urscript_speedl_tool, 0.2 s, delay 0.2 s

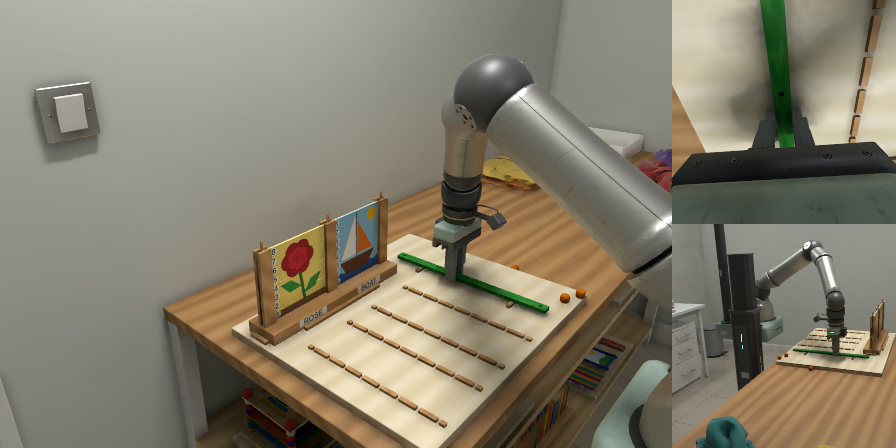R 237 557 1002, -1 100 0, -69 -1 -73, 19. Base. Camera 593, -1 40 92, 100 2 0

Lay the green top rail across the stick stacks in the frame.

speedl(in_tool([0.040, 0.002, -0.176, 0.01, 0.02, -0.30]), a=5)
rq_move(255)
set_base([0.000, 0.000, 0.00])
